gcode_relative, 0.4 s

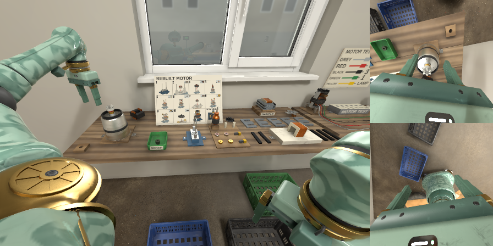R 410 13 123, 1 0 -100, 0 -100 0, 110. L 235 722 235, -2 1 -100, -48 88 2, 64. Base. Head 50 32. Camera 198 69 454, 55 65 -53, 77 -64 0

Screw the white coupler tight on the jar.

T2 G91 G1 X-57.2 Y-33.3 Z-8.1 A-0.2 B0.0 C6.0 S63.7
